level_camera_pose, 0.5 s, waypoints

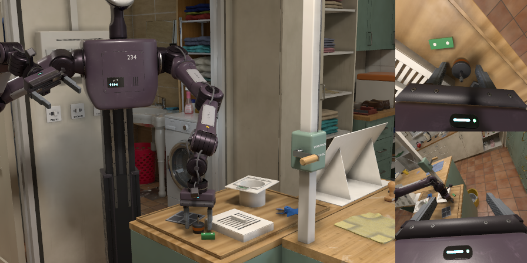R -426 176 1483, 76 48 -44, -61 30 -73, 110. L -10 616 1488, 0 100 0, -98 0 20, 64. Base. Camera 648, 0 20 98, 100 2 0
R393544621576548456439530427110 L498654622500600500402500520064 B500500500

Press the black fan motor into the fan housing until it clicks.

L497654622500600500402500520013
